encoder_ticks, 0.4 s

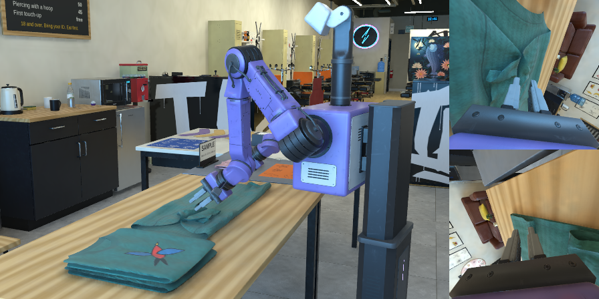R joints 89 69 70 107 33 36 136, 615 -299 859, 73 16 -66, -64 -14 -75, 18. L joints 142 -4 16 140 15 59 -114, 459 199 871, 75 14 -65, 64 12 76, 21. Torso joints 712. Base. Camera -487 1474 1346, 54 -82 -18, -84 -55 0
3065,2832,2839,3262,2427,2456,3594,18,3666,1998,2227,3639,2224,2717,746,21,712,0,0,2048

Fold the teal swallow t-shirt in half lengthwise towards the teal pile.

3205,2831,2798,3252,2750,2621,3223,18,3822,2014,2224,3613,2552,2354,614,21,712,0,0,2048
